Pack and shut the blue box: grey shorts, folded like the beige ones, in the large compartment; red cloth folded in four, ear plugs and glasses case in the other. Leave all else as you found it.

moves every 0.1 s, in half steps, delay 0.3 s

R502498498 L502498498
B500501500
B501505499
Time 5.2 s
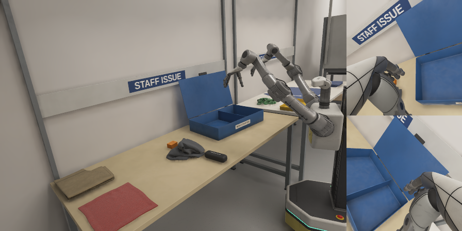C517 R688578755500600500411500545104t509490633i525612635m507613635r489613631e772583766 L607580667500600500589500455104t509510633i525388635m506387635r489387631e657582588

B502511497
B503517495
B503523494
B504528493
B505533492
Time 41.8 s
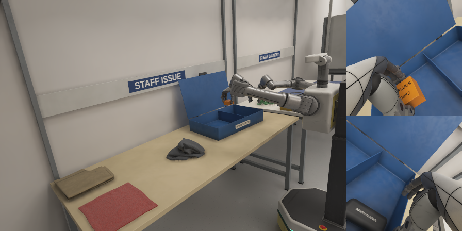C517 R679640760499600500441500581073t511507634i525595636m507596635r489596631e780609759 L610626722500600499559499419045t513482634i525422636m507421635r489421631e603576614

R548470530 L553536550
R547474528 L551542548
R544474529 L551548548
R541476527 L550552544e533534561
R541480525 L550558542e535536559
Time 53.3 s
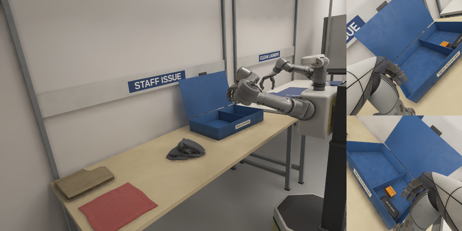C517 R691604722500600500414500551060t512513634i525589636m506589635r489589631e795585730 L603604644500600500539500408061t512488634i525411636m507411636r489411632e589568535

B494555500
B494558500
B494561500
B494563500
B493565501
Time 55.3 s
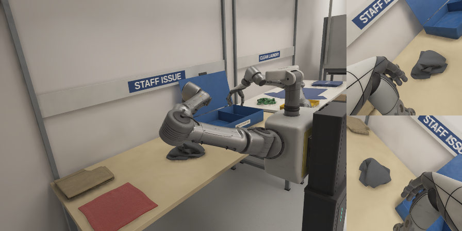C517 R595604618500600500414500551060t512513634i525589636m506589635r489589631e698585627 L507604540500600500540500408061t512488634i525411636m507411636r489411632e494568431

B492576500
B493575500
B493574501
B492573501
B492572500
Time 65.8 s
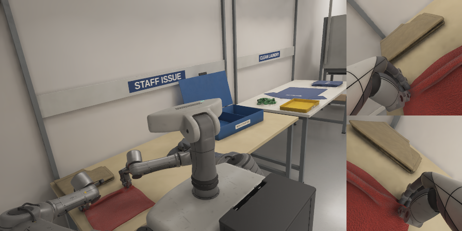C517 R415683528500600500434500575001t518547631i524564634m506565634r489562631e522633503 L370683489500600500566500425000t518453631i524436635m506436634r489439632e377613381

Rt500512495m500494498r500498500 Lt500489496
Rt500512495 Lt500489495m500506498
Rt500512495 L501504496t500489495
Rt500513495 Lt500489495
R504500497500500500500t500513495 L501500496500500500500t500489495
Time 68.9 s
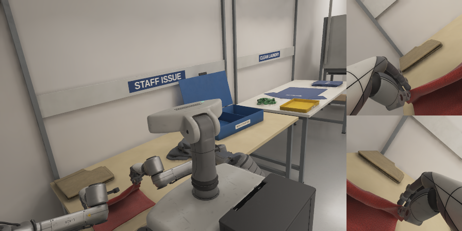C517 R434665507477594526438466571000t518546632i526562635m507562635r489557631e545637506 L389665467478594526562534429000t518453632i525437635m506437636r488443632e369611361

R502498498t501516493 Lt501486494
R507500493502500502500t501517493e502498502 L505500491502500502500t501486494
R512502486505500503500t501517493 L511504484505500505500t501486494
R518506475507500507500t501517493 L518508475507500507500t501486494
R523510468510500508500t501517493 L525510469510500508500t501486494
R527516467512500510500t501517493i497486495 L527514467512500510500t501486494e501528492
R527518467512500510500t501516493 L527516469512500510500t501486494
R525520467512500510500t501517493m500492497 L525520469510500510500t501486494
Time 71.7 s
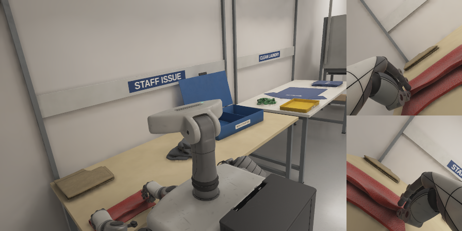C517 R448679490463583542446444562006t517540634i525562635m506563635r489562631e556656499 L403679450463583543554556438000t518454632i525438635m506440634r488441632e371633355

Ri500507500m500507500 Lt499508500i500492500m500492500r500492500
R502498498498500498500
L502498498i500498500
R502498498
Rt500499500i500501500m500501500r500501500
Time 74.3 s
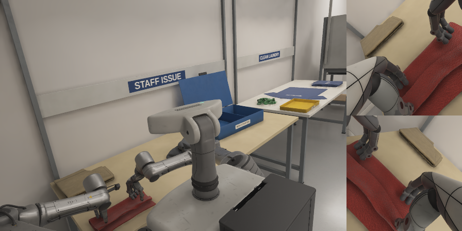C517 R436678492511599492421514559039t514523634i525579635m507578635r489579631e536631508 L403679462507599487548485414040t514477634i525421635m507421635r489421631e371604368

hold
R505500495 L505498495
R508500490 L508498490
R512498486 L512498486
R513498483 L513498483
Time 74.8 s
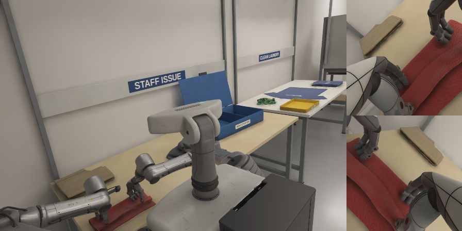C517 R436680492511599492421514559039t514523634i525579635m507578635r489579631e537632507 L403680462507599488548486414040t514477634i525421635m507421635r489421631e371605368

R515498481 L515498481
R517498481 L517498481
R517498481 L517498481
R515500481 L517498481
R515500481 L515500481
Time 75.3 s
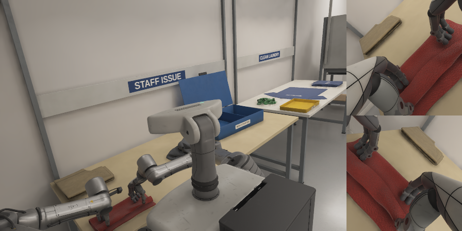C517 R438680489511599492421514559039t514523634i525579635m507578635r489579631e538633507 L405680460507599488548486414040t514477634i525421635m507421635r489421631e371606367

R515498481 L515500481
R513498483 L514500485e500498500
R510500488 L510498488e500496500
Le500500500
R504498497
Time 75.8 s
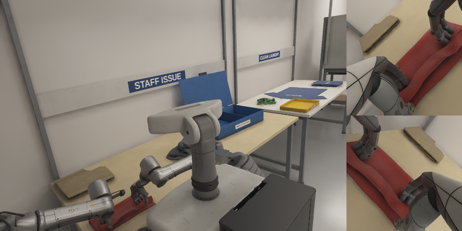C517 R442680484511599492421514559039t514523634i525579635m507578635r489579631e541634507 L409680455507599488548486414040t514477634i525421635m507421635r489421631e370607365

hold
hold
hold
R503498495 L505498495
R507498491 L508498490
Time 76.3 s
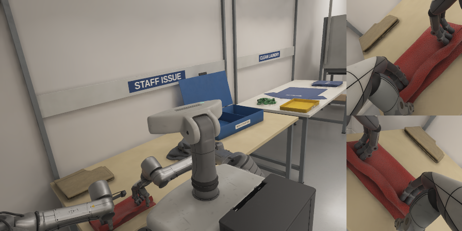C517 R444680483511599492421514559039t514523634i525579635m507578635r489579631e541634507 L411680453507599488548486414040t514477634i525421635m507421635r489421631e370606364

R512498486 L512500486
R515498483 L515500483
R515500483 L515500481
R515500483 L515498481
R515498481 L515498481
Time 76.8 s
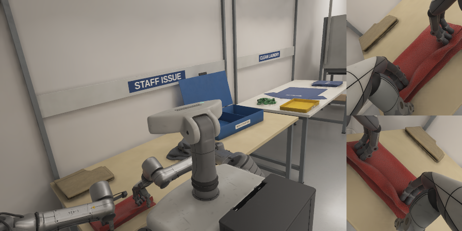C517 R446680481511599492421514559039t514523634i525579635m507578635r489579631e542634507 L412680451507599488548486414040t514477634i525421635m507421635r489421631e370606364

R515498481 L515498483
R513500483 L512500486
R510500488e502496502 L510500488e500496502
hold
hold
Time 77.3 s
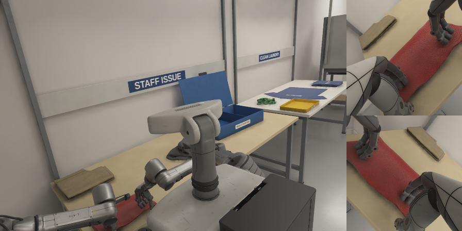C517 R450680476511599492421514559039t514523634i525579635m507578635r489579631e543636507 L416680447507599488548486414040t514477634i525421635m507421635r489421631e370607363

hold
R500482498502494502500t500499500i500501500m500502500r500501500 L497482494502502502500
R500464498503486504500t500498500i500502500m500503500r500502500 L494466489505506503500
R500454498503478506500t500497500i500503500r500503500 L489454484507508505500
R500454500503472508500r500502500 L486450480509510505500
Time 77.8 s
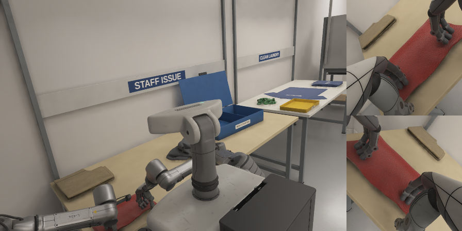C517 R450681476511599492421514559039t514523634i525579635m507578635r489579631e544635507 L417681446507599488548486414040t514477634i525421635m507421635r489421631e369607363

R496462501503468506500t500498500i500502500m500502500r500502500 L484452478509510503500
R494470501501466504500t500498500r500502500 L482458477509510503500
R492476501499466504500t500498500i500502500m500502500r500502500 L483464474509510503500
R492478501499466504500m500502500 L483466474508510501500
R490478500498466502500t500498500i500502500m500502500r500502500 L485468474506510501500
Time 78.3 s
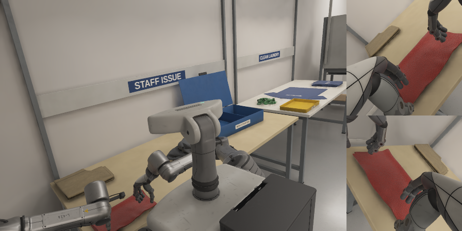C517 R449670476508600497408508539046t514520634i525582635m507582635r489582631e547628509 L413669442503600495541494409040t514477634i525421635m507421635r489421631e368600353

R487480498498468502500 L485468472507510503500e499476445
R486482498501468504500t500498500i500502500m500502500r500502500 L485470472509510503500e503478447
R486484498501468504500t500498500 L485472474509508503500e503472447
R487486498498472502500t500498500i500502500m500502500r500502500 L490478479506508501500e515424469
R489488498498476502500 L490482479504506501500e528384483
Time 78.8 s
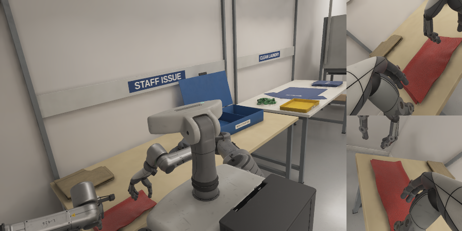C517 R446665476506600498401506508051t513517634i525584635m507585635r489585631e550622510 L408660435500600502533502406040t514477634i525421635m507421635r489421631e367595338

R490490500500478502500 L490482479504506501500e532388484
R487492498500476502500t500498500i500502500m500501500r500502500 L490480475506506501500e531412478
R481490497498472502500t500499500i500501500r500501500 L487480470506508501500e529432469
R477490496498468502500t500498500i500502500m500502500r500502500 L486482466506510501500e526450461
R477490496501466504500t500499500i500501500m500501500r500501500 L486484466506510501500e521468456
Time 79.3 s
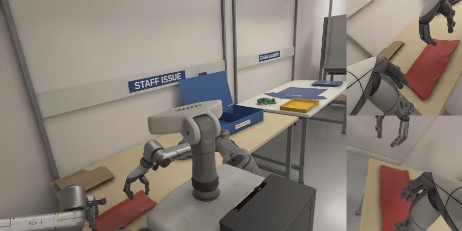C517 R442662476504600500401504484055t513515634i525586635m507587635r489587631e548619511 L405655430499600508526508404040t514477634i525421635m507421635r489421631e372575329

R475490496501466504500t500497500i500502500m500502500r500502500 L486486466506510501500e519482456
R473494497498468502500t500499500i500501500m500501500r500501500 L488488466507510503500e514494451
R471494497498468502500t500497500i500503500m500503500r500502500 L488490466507508503500e512506449
R471494495500468502500t500499500i500501500m500501500r500501500 L490494465506508501500e511510447
R475496496500472502500t500498500i500502500m500502500r500502500 L491496469506508501500e510512454
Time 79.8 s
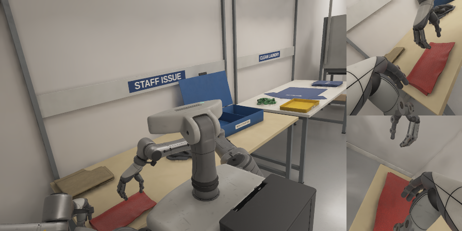C517 R436660475502600500409502458059t512513634i525589635m507588635r489589631e542616511 L402651423498599514518514403040t514477634i525421635m507421635r489421631e378563318

R483498497500478502500 L494496477504506501500e508512466
R491498497500488502500 L498498486502504500500e503506483
hold
hold
hold
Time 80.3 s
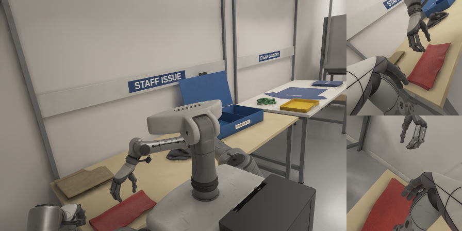C517 R429660474500600500425500434064t512511634i525591635m507591635r489592631e532616509 L398650414498598521511521403040t514477634i525421635m507421635r489421631e382566304

hold
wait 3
R504498501
hold
hold
hold
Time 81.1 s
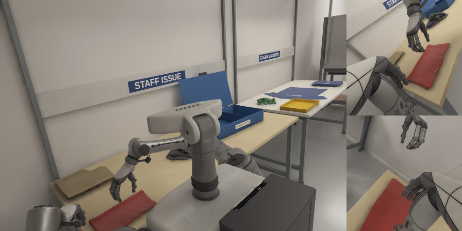C517 R429659474500600500425500434065t512511634i525591635m507591635r489592631e532616509 L398650414498598521510521403040t514477634i525421635m507421635r489421631e382566303

R496516499
R489536498
R481556497
R479564497
R483562497e482532491
R489552498
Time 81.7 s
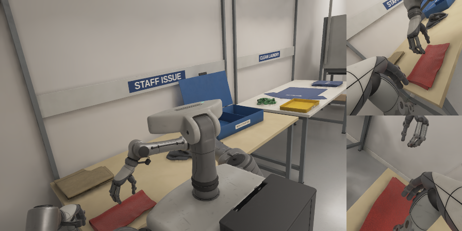C517 R428663474500600500425500434065t512511634i525591635m507591635r489592631e531618509 L398650414498598521510521403040t514477634i525421635m507421635r489421631e382566303

R496540499
R502534500
R502526500
R502520500
R504512499
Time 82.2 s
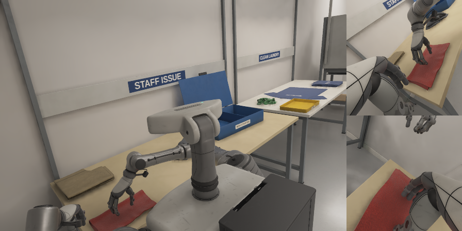C517 R423678474501600500425500434065t512511634i525591635m507591635r489592631e527626507 L398650414498598521510521403040t514477634i525421635m507421635r489421631e382566303

R504506499
hold
Ri500500501
hold
Rm499501501
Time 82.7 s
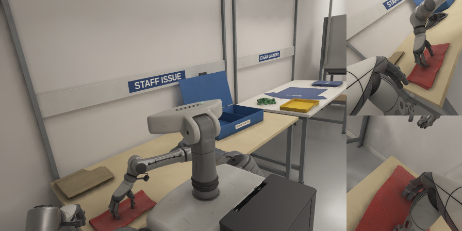C517 R423683474500600500425500434065t512510634i525591635m507591635r489592631e527629506 L398650414498598521510521403040t514477634i525421635m507421635r489421631e382566303

Rt500502500i500499500m500499501r500498500
Rt500505500r500495500
Rt501513500i500494500m500497500r500495500
Rt501521498i499490499m500494499r500496500
R504506499t501522497i499487499m500492499r500497500
Rt501516497i500488498m500492499r500495500
Rt499507499i500492499m500494500r500494500
Rt498498501i500498500m500498501r500496500
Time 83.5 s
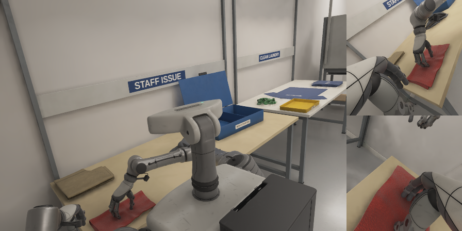C517 R423682474499600500425499434051t514521634i525587636m507589635r489587631e527629506 L398650414498598521510521403040t514477634i525421635m507421635r489421631e382566303

Rt497489502i500504501m500502501r500501500
Rt497484502i501507501m500504501r500504500
Rt497485502m500504501
Rt498487501i501506501m500504501
Rt498491500i500505501
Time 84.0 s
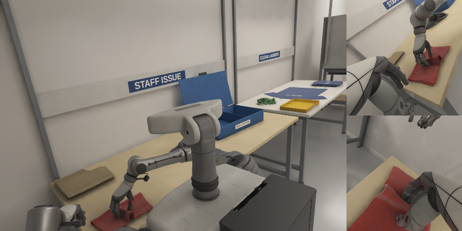C517 R423683474500600500425499434032t516531633i524578634m507581634r489581631e527629506 L398650414498598521510521403040t514477634i525421635m507421635r489421631e382566303

Rt499493500i500505501m500503501
Rt500500501i500501500m500500501r500498500
Rt501506500i500497500r500495500
Rt501516498i500492499m500497499r500494500
Rt502525495i499487498m500494499
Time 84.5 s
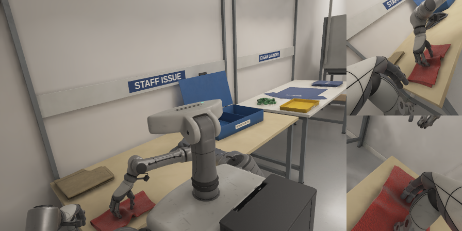C517 R423683474500600500425500434052t513515634i525584635m507584635r489585631e527629506 L398650414498598521510521403040t514477634i525421635m507421635r489421631e382566303

Rt502526494i499486497m500492498r500497500
Rt501518496i499488498m500493499r500496500
Rt499506499i500493499m500495500r500494500
Rt498498502i500497501m500497501r500494500
Rt498495502i500499501m500498501r500495500
